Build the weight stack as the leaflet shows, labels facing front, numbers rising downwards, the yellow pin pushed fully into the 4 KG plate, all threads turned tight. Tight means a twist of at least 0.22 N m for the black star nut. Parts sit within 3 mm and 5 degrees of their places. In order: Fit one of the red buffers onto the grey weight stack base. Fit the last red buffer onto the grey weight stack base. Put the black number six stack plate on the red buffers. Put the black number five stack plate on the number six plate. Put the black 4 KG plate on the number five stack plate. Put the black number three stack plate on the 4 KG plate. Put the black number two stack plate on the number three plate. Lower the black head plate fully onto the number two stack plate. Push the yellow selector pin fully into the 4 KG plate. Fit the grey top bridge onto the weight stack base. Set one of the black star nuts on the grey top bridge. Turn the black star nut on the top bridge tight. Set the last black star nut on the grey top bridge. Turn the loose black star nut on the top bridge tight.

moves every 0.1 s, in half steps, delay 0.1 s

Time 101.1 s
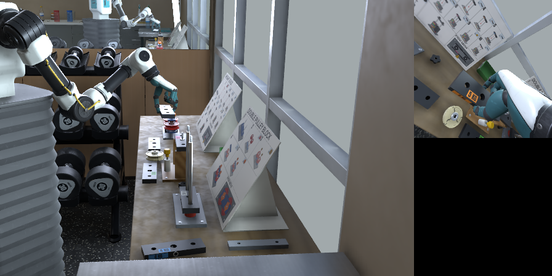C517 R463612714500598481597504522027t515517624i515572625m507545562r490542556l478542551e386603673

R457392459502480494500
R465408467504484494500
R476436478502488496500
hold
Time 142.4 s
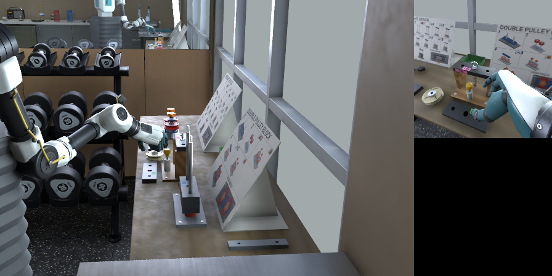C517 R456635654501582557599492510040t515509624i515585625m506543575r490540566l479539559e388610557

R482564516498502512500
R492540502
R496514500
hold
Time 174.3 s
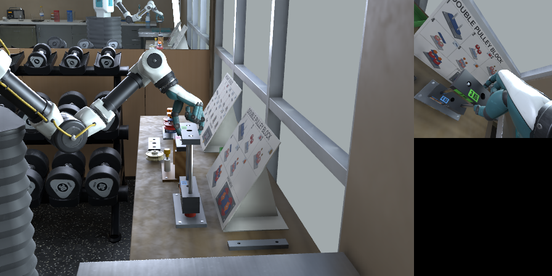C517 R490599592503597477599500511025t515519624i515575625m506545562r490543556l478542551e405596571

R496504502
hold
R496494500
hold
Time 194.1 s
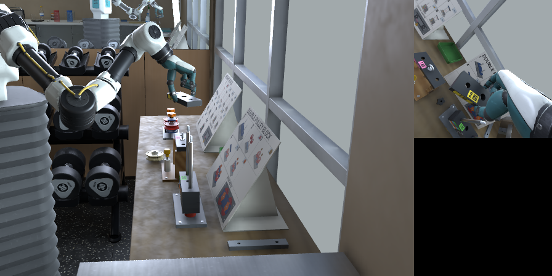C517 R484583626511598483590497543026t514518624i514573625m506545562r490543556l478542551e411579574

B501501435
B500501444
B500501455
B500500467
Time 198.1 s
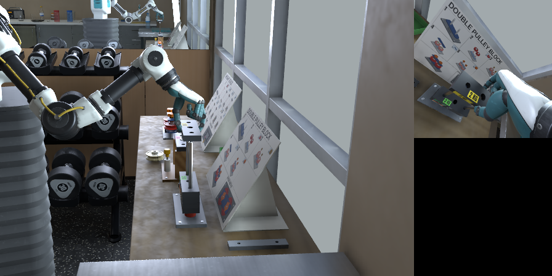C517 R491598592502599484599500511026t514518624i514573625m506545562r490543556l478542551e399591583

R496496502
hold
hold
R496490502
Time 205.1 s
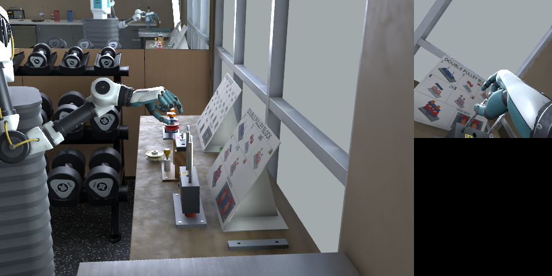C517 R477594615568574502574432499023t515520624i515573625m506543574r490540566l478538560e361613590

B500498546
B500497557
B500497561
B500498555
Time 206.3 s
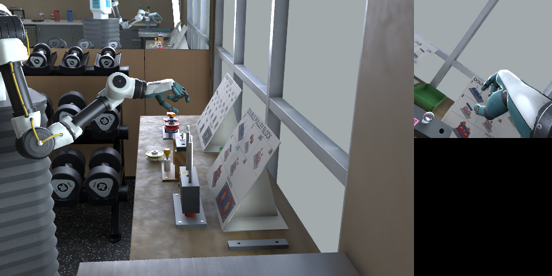C517 R481594651565574518572432516023t515520624i515573625m506543574r490540566l478538560e374613599

hold
hold
R500502508500504508500
R502506516500508516500
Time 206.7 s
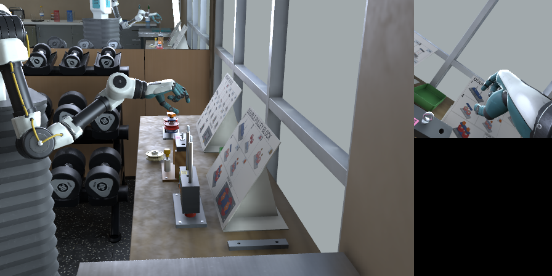C517 R481594651565574518572432516023t515520624i515573625m506543574r490540566l478538560e374613599

R501512530497510526500
R501514540495510532500
R503514548491510536500
R507514548487510538500
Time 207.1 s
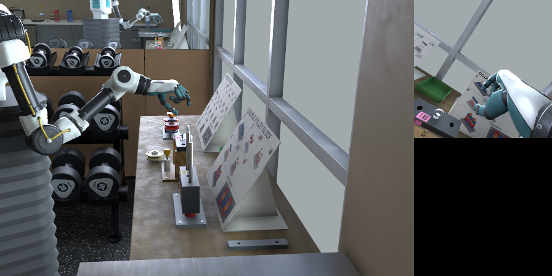C517 R481597656552584513583446512023t515520624i515573625m506543574r490540566l478538560e377613612

R509514546483508538500
R509516542481508536500
R509518540481506534500
R507522540479506534500
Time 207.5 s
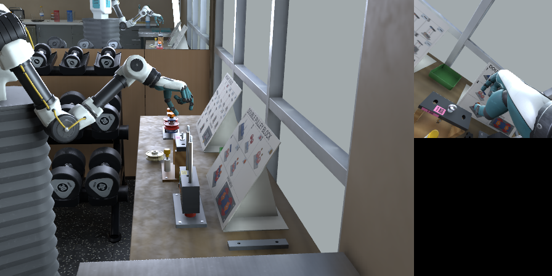C517 R483601664531595501594469512023t515520624i515573625m506543574r490540566l478538560e384608631

R503526540479506534500
R499528540479506532500
R497526532483504528500
R496524524488502520500
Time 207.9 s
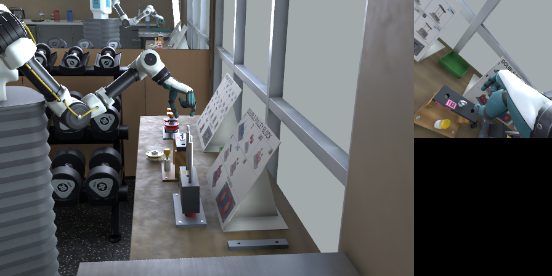C517 R483607671509599487599492511023t515520624i515573625m506543574r490540566l478538560e391601643

R496514512492500510500
R496504506496500504500
hold
hold
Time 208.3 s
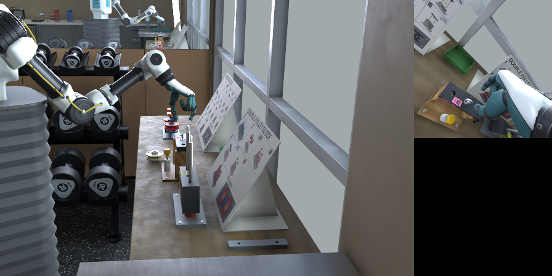C517 R482610673502598482599500510023t515520624i515573625m506543574r490540566l478538560e393598647

hold
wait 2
R496522496502500500500
R494546492502498500500
R494562488
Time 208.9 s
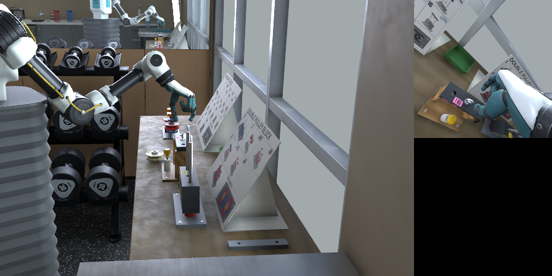C517 R482613673501599483599500510023t515520624i515573625m506543574r490540566l478538560e393598647

R496558490
R498550494
R498540496
R498520498
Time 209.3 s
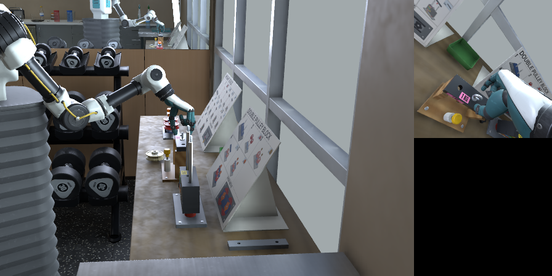C517 R482624671502599483599500511023t515520624i515573625m506543574r490540566l478538560e390602643

hold
hold
Rt500506500i499496500
hold
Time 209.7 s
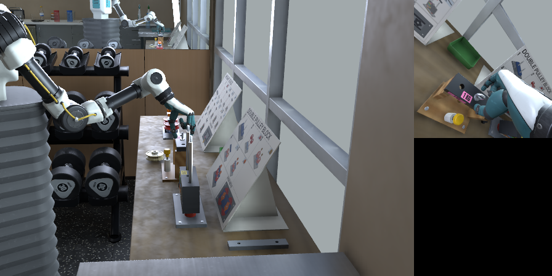C517 R482626671502599483599500511023t515521624i515573625m506543574r490540566l478538560e389603642

hold
Rt500504500i500496500
Rt500504500i500496500
Rt500504500i500496500
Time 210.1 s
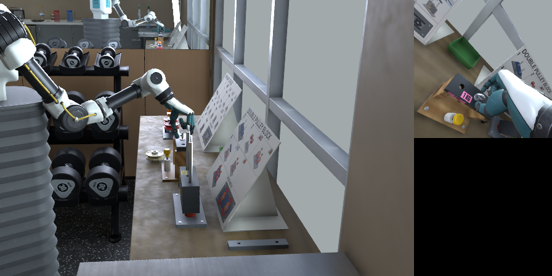C517 R482626671502599483599500511014t515527624i515568625m506543574r490540566l478538560e389603642

Rt500504500i500496500
Rt500504500i501496500
Rt500504500i501496500
Rt500504500i501496500
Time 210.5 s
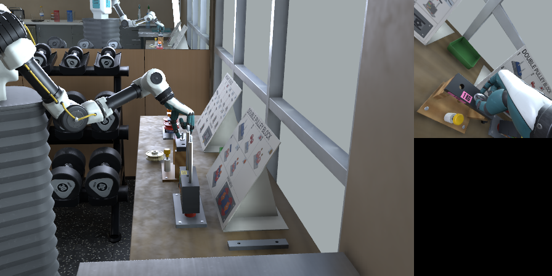C517 R482626671502599483599500511006t515532624i516564625m506543574r490540566l478538560e389603642

Rt500504500i500496500
Rt500504500i500496500
Rt500504500i500496500
Rt499504500i500496500
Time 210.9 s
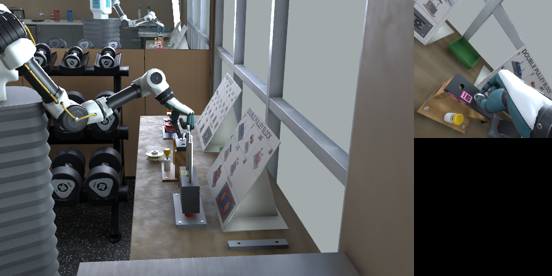C517 R482626671502599483599500511000t515537624i516559625m506543574r490540566l478538560e389603642

Rt499504500i500496500
Rt500499500i501495500
Ri501495500
Rt500505499i500498499
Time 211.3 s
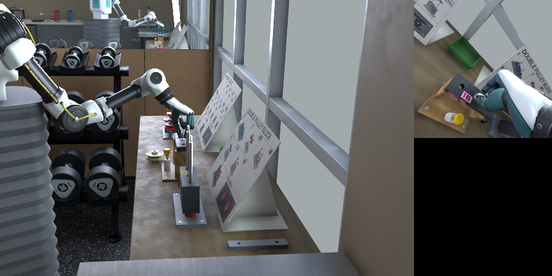C517 R482626671502599483599500511000t515538625i516554626m506543574r490540566l478538560e389603642

Rt501511497i501494497m500500498r500500498l501501499
Rm500500497r500500497l501501498
Rt500509497m500500497r500500497l501500497
Rt500509497m500500497r500500497l500500497
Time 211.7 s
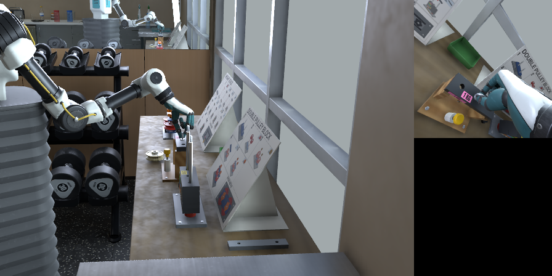C517 R482626671502599483599500511000t516541624i517550624m506543572r490540564l479539558e389603642

Rt500509497i501495498m500500497
Rt500511496i501494498r500501498
Rt500512496i501493498l500501499
Rt500513495i501492497m500500499
Rt501515495i502490496
R500498500t501516494i502489495r500500499
Rt501517494i502489495l500500499
Rt501518493i501488494m500501499
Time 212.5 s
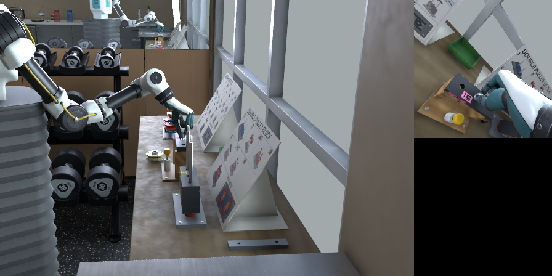C517 R482626671502599483599500511000t516541624i518550624m506543568r490541560l478540555e389603642

R500494500t502519493i502487494r499501499
R500486500t502520492i503486494m500500499
R500480500t502521491i503485493m500500499r500501499l500501499
R500474502t501521490i501483491r500500499
R498464502t502522490i504481491m500500499
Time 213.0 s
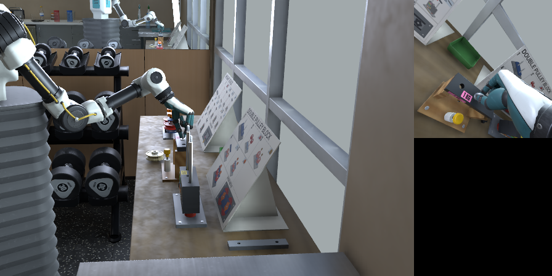C517 R482626671501599483599501511000t516543624i517550624m506544567r490542559l478540554e390602642

R496454502i504480490m500500499r500500499l501500499
R496446502t502523489i504479489m500500498
R496436502t502524489i504478488r500501499
R498426502
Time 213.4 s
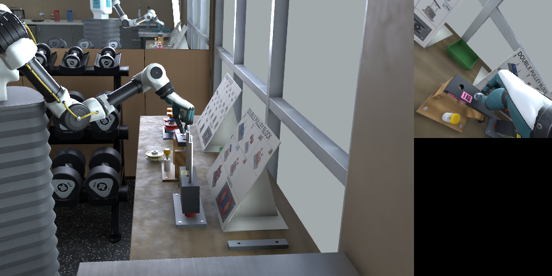C517 R482621671502599483599500511000t516544624i517550624m506544566r490542558l479541553e390602643

R498418500t502526488i504476487r500501499l500500499
R494418496t502527486i504476486m500501499r500500499
R484418486500498502500t503528486i505475486
R473428469502496506500i504474485r500500499l500501499
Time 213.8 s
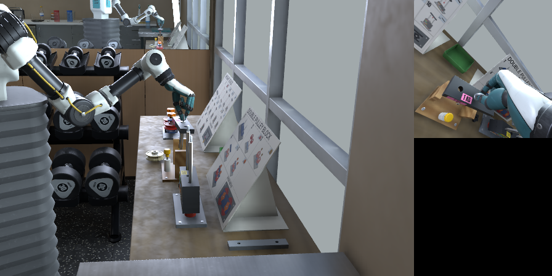C517 R482608671502599483599500511000t516544624i518550624m506544564r490543557l478541552e394598646

R463446449504494508500
R457468435506494508500
R457482427508492506500
R459494423508490502500
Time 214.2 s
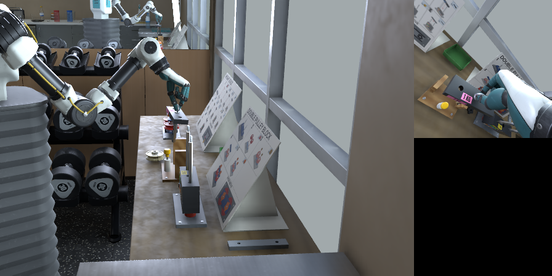C517 R476599662498599485599504515000t515544624i518550624m506545564r490543557l478542551e396599640

R461504423506488498500
R463516427504488496500
R467524433504488494500
R471530439502488494500
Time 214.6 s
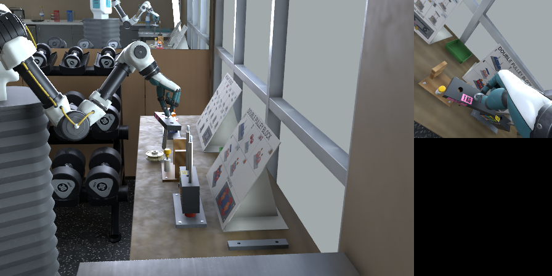C517 R470601648500599490598502522000t515544624i518550624m506545564r490543557l478542551e394606620

R475534448500488494500
R481532460498490496500
R485528470498492496500
R488516482498494498500
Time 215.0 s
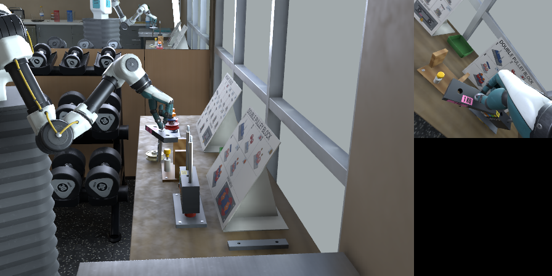C517 R466609637504599490596499529000t514544624i518550624m506545564r490543557l478542551e388607595

R492504492
hold
hold
Rt506527486i505474485m500500499r500501499
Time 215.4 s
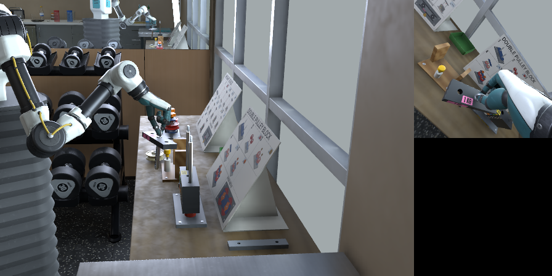C517 R464613634505599490595498532000t514544624i518550624m506545564r490543557l478542551e386606588

hold
hold
R496488500
hold
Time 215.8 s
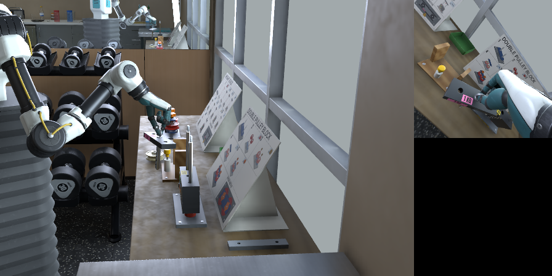C517 R465613634505599489595498532000t515544624i517550624m506545563r490543556l478542551e386606587

hold
hold
B500500499
B500500490
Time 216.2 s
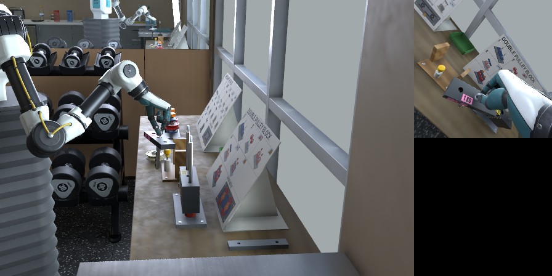C517 R464613634505599489595498532000t515544624i517550624m506545563r490543556l478542551e386606587

B500500473
B500500455
B500500442
R496488500 B500500437
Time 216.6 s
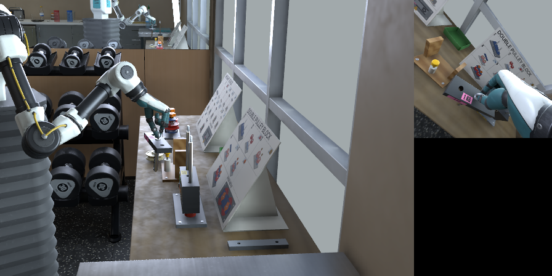C517 R463613625505599489597498525000t515544624i517550624m506545563r490543556l478542551e382606583

B500500441
B500500452
B500500470
hold
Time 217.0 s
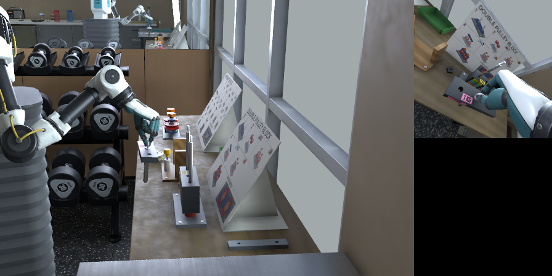C517 R457612602503599489600498509000t515544624i517550624m506545563r490543556l478542551e371606574

hold
hold
hold
hold
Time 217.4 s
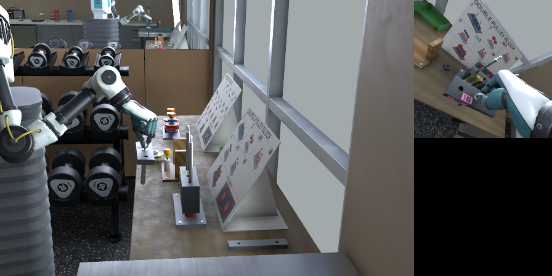C517 R457613600503599488600498507000t515544624i517550624m506545563r490543556l478542551e369606574

hold
R504480494498500500500
R512470482496498500500
R521458472496498500500
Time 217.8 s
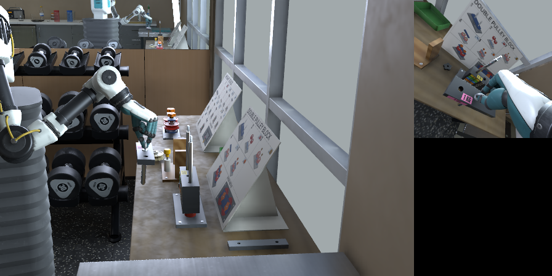C517 R457612599502599488600498507000t515544624i517550624m506545563r490543556l478542551e370605573

R523454464494498502500
R523448460
R523444456496500502500
R523440456496500502500
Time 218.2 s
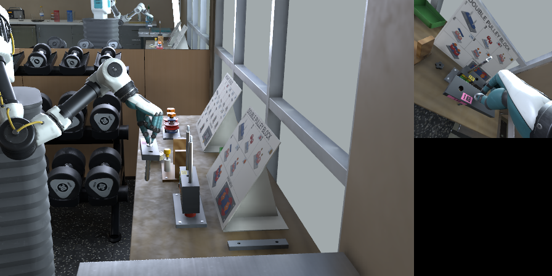C517 R462606592502599485600500509000t516544624i517550624m506545563r490543556l478542551e376597563

R521438460496498500500
R521438468
R518442476
R518450484
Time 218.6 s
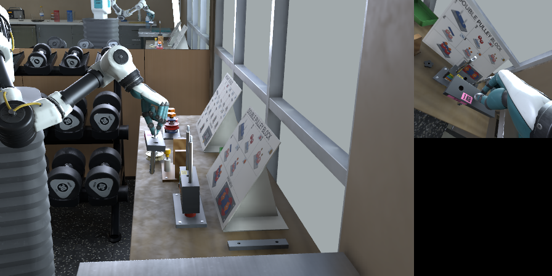C517 R466596584501599483600500509000t516544624i517550624m506545563r490543556l478542551e380582550

R516460490
R510472498500498498500
hold
hold
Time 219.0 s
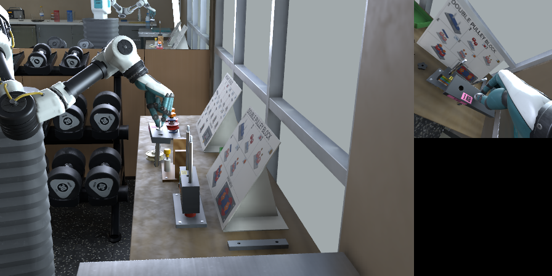C517 R470590581502599483600500510000t516544624i517550624m506545563r490543556l478542551e383577547

hold
hold
hold
hold
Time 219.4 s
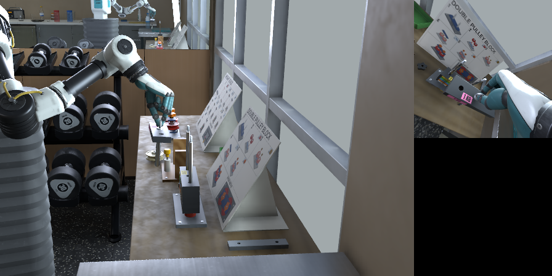C517 R470590581502599483599500510000t516544624i517550624m506545563r490543556l478542551e383576547

hold
R506486506
R516486512
R526484519
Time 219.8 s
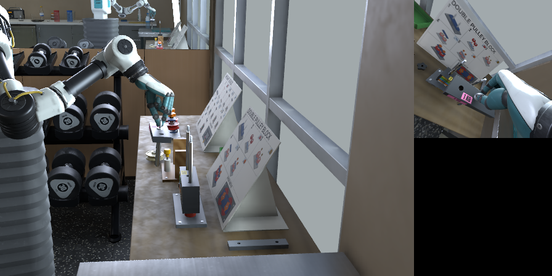C517 R470590581502598483599500510000t516544624i517550624m506545563r490543556l478542551e384577548

R532484523
R538480525498502500500
R541480527
R543480527
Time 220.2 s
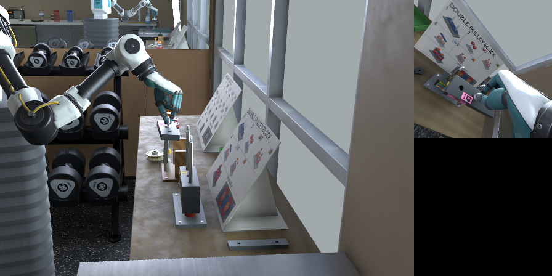C517 R476589584502599483600500510000t516544624i517550624m506545563r490543556l478542551e391587563

R543480527
R538480525
R534480523
R526482517t503527486
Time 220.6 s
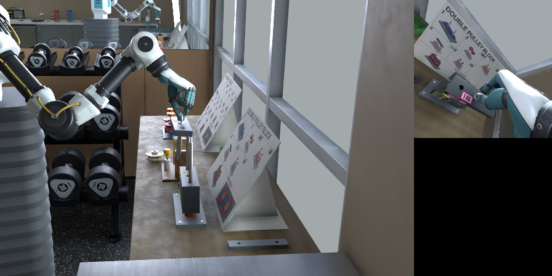C517 R485587589501598483600500509000t516544624i517550624m506545563r490543556l478542551e400589580

R522486514
R514494512
R508500510
hold
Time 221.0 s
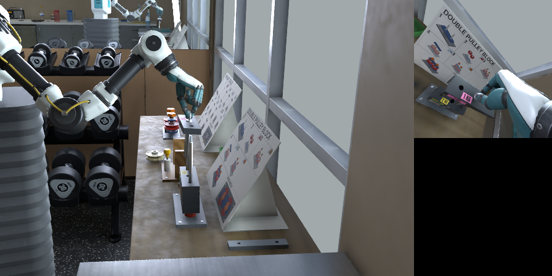C517 R491587591502598483600500509000t516544624i517550624m506545563r490543556l478542551e404588587

hold
hold
R496488502
hold
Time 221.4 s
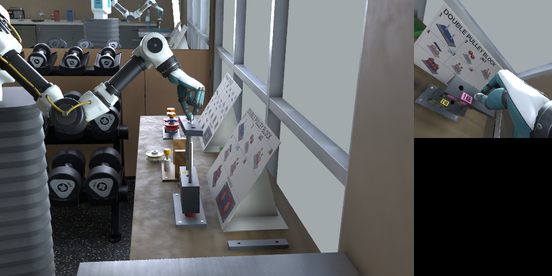C517 R491588592502598482600500509000t516544624i517550624m506545563r490543556l478542551e404588587

hold
R498490502500502500500
R496490502500504500500
R496490502
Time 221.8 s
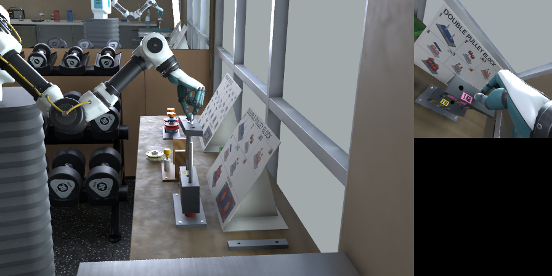C517 R491588592502598482600500509000t516544624i517550624m506545563r490543556l478542551e404588587

R496490502500504500500
R496492502500504500500
R496492502500504500500
R496496502
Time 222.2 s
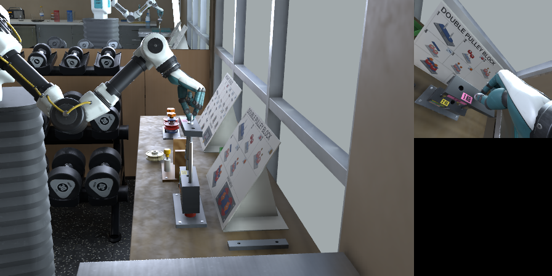C517 R491588592501598483600500506000t516544624i517550624m506545563r490543556l478542551e404588588

R496498502
R496502502
R498500502
hold
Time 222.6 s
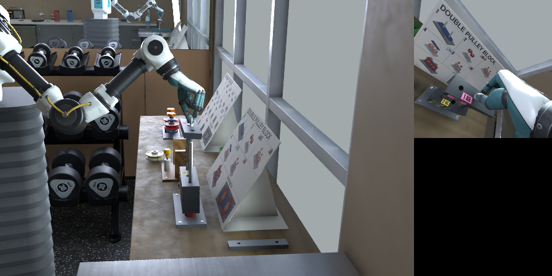C517 R491590592501598482600500505000t516544624i517550624m506545563r490543556l478542551e403589588

hold
hold
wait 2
R494488502
Rt503527486i506473484
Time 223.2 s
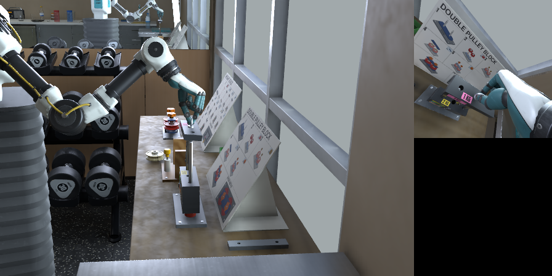C517 R491591592501598482600500506000t516544624i517550624m506545563r490543556l478542551e403589588

R494488502
hold
hold
R496496504500504500500
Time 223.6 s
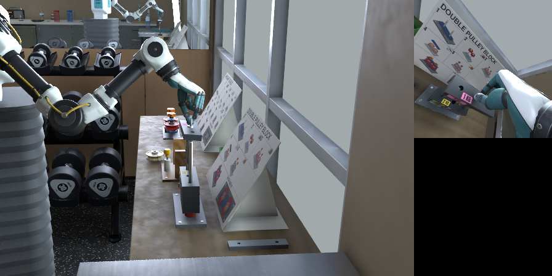C517 R491591592501598483600500506000t516544624i517550624m506545563r490543556l478542551e403589588

R496502504
R496502504500504500500
hold
hold
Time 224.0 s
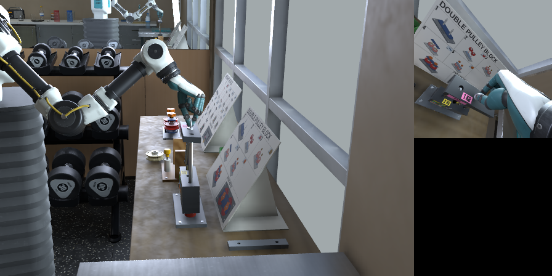C517 R491593592500598483600500504000t515544624i517550624m506545563r490543556l478542551e402590589

hold
R496492504
R494494504500502498500
R494498504
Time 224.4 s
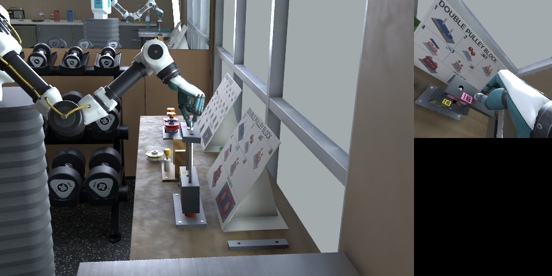C517 R491593592500598482600500503000t515544624i517550624m506545563r490543556l478542551e402590589

R496498502500502500500
R498500502
R496502502
R496504502t504528485
